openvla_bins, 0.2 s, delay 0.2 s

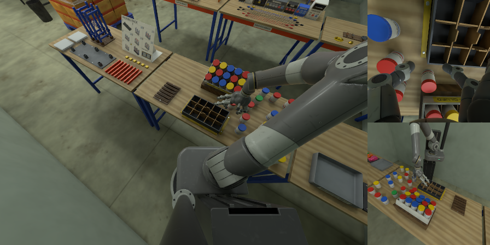R 346 -93 871, -5 42 90, -87 -46 16, 63, tips 0 -44 176, 30 125 157, 0 42 178, -30 124 157. Base. Camera 858, 0 -45 -89

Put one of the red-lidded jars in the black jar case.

158 137 125 127 128 126 105 128 128 128 128 128 128 128 128 128 128 128 128 128 128 128
